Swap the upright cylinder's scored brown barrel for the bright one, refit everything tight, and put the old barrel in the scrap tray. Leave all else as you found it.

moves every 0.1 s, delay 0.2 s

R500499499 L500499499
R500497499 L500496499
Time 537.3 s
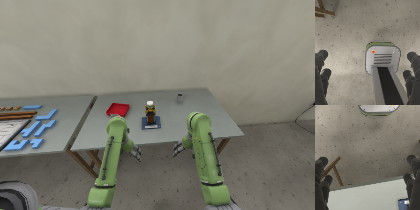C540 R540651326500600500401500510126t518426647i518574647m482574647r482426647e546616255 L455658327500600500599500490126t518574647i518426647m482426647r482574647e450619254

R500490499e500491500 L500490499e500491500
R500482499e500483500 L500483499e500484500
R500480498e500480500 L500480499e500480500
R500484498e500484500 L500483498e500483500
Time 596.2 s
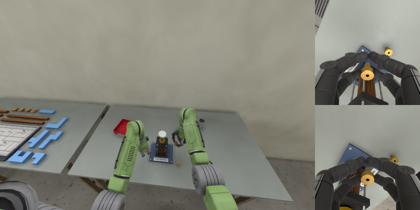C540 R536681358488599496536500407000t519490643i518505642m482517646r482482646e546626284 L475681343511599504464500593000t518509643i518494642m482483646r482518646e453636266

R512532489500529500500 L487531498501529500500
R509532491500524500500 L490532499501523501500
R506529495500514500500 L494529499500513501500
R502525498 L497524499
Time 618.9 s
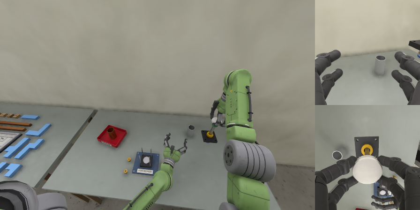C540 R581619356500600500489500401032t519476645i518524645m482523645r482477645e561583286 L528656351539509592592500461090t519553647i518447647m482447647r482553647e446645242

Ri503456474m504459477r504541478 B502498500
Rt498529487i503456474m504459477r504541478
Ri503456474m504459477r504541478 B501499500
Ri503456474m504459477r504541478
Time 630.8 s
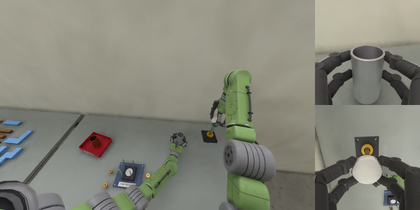C540 R580619356500600500489500401032t518476645i518524645m482523645r482476645e561583286 L541688378540510591592500460047t519531645i518469646m482468645r482531646e471645270

Ri503456474m503459477r503541478 L499452498
Ri503456474m503459477r503541478 L498448497
Ri503456474m503459477r503541478 L495448496
Ri503456474m503459477r503541478 L488450493501498500500
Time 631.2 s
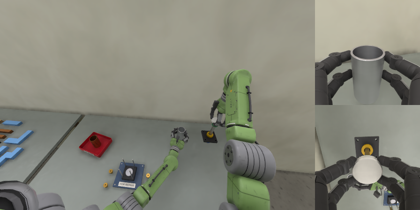C540 R580619356500600500489499401032t518476645i518524645m482523645r482476645e561583286 L541670378540510591592500460047t519531645i518469646m482468645r482531646e466644264

Ri503456474m503459477r503541478 L478455488501496500500
Ri503456474m503459477r503541478 L468467482501492499500
Ri503456474m503459477r503541478 L461479478501489499500
Ri503456474m503459477r503541478 L457490476501488500500e478506475
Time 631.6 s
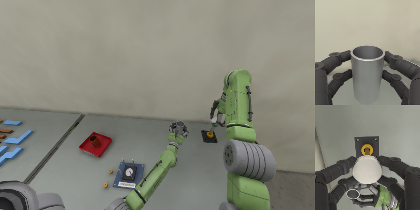C540 R580619356500600500489499401032t518476645i518524645m482523645r482476645e561583286 L530652372532510594595500468047t519531645i518469646m482468645r482531646e460639257

Ri503456474m503459477r503541478 L456495476501488500500
Ri503456474m503459477r503541478 L458497477501489500500
Ri503456474m503459477r503541478 L462497479502491499500
Ri503456474m503459477r503541478 L470498484502492499500
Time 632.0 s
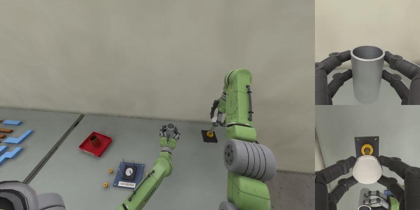C540 R581618356500600500489500401032t518476645i518524645m482523645r482476645e561582286 L512650363518510598598500482047t519531645i518469646m482468645r482531646e450640246

Ri503456474m503459477r503541478 L479498489501494500500
Ri503456474m503459477r503541478 L489498493
Ri503456474m503459477r503541478
Ri503456474m503459477r503541478 L499499499
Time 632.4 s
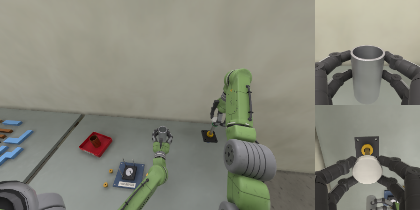C540 R581618356500600500489500401032t518476645i518524645m482523645r482476645e561582286 L505650359511510599599500489047t519531645i518469646m482468645r482531646e445640240

Ri503456474m503459477r503541478
Ri503456474m503459477r503541478
Ri503456474m503459477r503541478
Ri503456474m503459477r503541478
Ri503456474m503459477r503541478 L499499498
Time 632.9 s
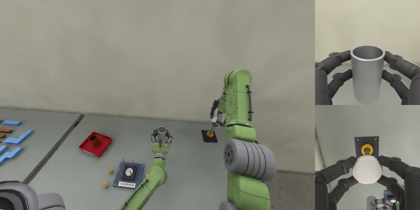C540 R581618356500600500489500401032t518476645i518524645m482523645r482476645e561582286 L505650359511509599599500489047t519531645i518469646m482468645r482531646e445640240

R499497498i503456474m503459477r503541478
Ri503456474m503459477r503541478
Ri503456474m503459477r503541478
Ri503456474m503459477r503541478
Ri503456474m503459477r503541478 B499501500
Ri503456474m503459477r503541478 B494507500
Ri503456474m503459477r503541478 B486516500
Ri503456474m503459477r503541478 B477526499
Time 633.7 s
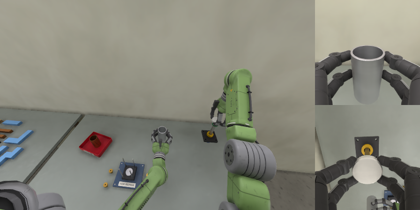C540 R580619356499600499489499401032t518476645i518524645m482523645r482476645e560582285 L505650359511509599599501489047t519531645i518469646m482468645r482531646e444640239

Ri503456474m503459477r503541478 B469534499
Ri503456474m503459477r503541478 B463540500
Ri503456474m503459477r503541478 B460545500
Ri503456474m503459477r503541478 B458548500
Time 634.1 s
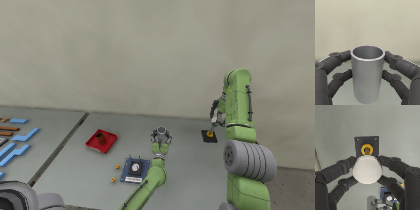C541 R579618355500600500489500401032t518476645i518524645m482523645r482476645e559582284 L504650358511509599599500489047t519531645i518469646m482468645r482531646e443639238

Ri502456474m503459477r503541478 B457548499
Ri502456474m503459477r503541478 B459546499
Ri502456474m503459477r503541478 B462542499
Ri502456474m503459477r503541478 B467537500
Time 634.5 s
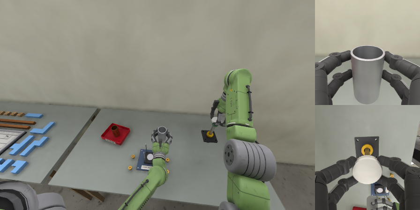C540 R581618356500600500489500401032t518476645i518524645m482523645r482476645e565582289 L505650359511509599599500489047t519531645i518469646m482468645r482531646e448640243

Ri502456474m503459477r503541478 B473530500
Ri502456474m503459477r503541478 B480522500
Ri502456474m503459477r503541478 B488513500
Ri502456474m503459477r503541478 L504500501500499500500
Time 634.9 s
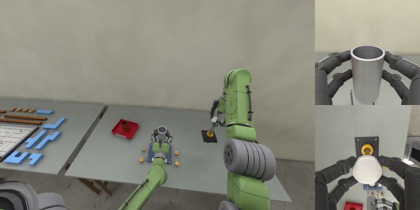C540 R581618357500600500489500401032t518476645i518524645m482523645r482476645e563582288 L506650360511509599599500489047t519531645i518469646m482468645r482531646e447640242

Ri502456474m503459477r503541478
Ri502456474m503459477r503541478
Ri502457474m503459477r503541478
Ri502457474m503459477r503541478
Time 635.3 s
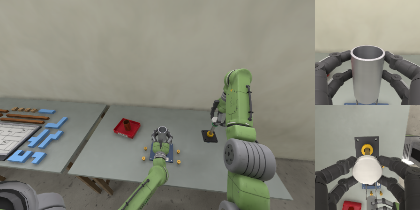C540 R581619356500600499489499401032t518476645i518524645m482523645r482476645e561582286 L505650359511509599599500489047t519531645i518469646m482468645r482531646e445640240

Ri502456474m503459477r503541478
Ri502457474m503459477r503541478
Ri502457474m503459477r503541478
Ri502457474m503459477r503541478 L500500500
